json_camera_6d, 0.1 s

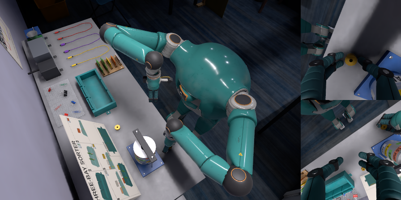R 12 -27 953, -1 53 85, 1 85 -53, 37, tips 0 -27 146, 12 27 147, -12 27 147. L 99 238 1019, -1 54 84, -55 70 -45, 34, tips 0 26 145, 12 -25 147, -12 -25 147. Base. Camera 1007, 0 -54 -84
{"right": {"position": [0.012, -0.027, 0.953], "rotation": [1.000, -0.001, 0.010, 0.006, 0.846, -0.533], "gripper": 0.037, "thumb": [0.000, -0.027, 0.146], "index": [0.012, 0.027, 0.147], "middle": [-0.012, 0.027, 0.147]}, "left": {"position": [0.099, 0.238, 1.019], "rotation": [0.832, 0.471, -0.293, -0.554, 0.700, -0.451], "gripper": 0.034, "thumb": [0.000, 0.026, 0.145], "index": [0.012, -0.025, 0.147], "middle": [-0.012, -0.025, 0.147]}, "base": [0.000, 0.000, 0.000]}

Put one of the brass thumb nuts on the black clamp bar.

{"right": {"position": [0.012, -0.027, 0.953], "rotation": [1.000, -0.001, 0.010, 0.006, 0.846, -0.533], "gripper": 0.037, "thumb": [0.000, -0.027, 0.146], "index": [0.012, 0.027, 0.147], "middle": [-0.012, 0.027, 0.147]}, "left": {"position": [0.099, 0.238, 1.019], "rotation": [0.832, 0.471, -0.293, -0.554, 0.700, -0.451], "gripper": 0.025, "thumb": [0.000, 0.021, 0.145], "index": [0.012, -0.020, 0.147], "middle": [-0.012, -0.020, 0.147]}, "base": [0.000, 0.000, 0.000]}
